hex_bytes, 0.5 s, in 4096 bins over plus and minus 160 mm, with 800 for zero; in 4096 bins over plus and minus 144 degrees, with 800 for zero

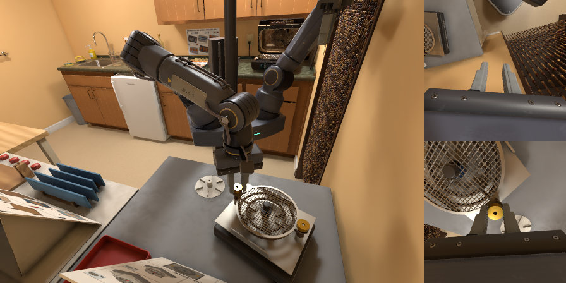R 44 400 367, 0 100 -1, -99 0 -17, 24. L 313 86 616, 0 100 0, 64 -1 77, 24. Base. Camera 539, -3 56 83, 100 6 0

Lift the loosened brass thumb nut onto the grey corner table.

7E286169F8007FD8F1FFD7FF805800800800800C7C800800800
